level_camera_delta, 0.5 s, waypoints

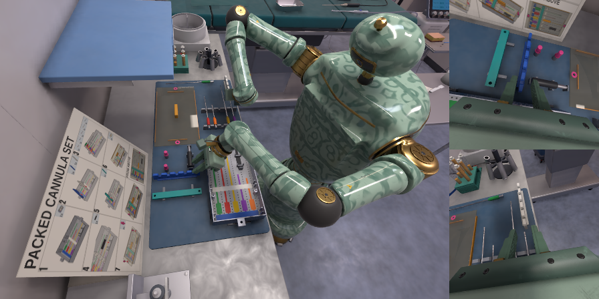R 96 644 756, -12 67 73, 99 0 16, 30. L -45 655 381, -61 79 -9, -14 0 99, 30. Base. Camera 727, 7 82 57, 100 -9 0

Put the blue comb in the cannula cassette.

R500500500 L449526490500500501500 B500500500
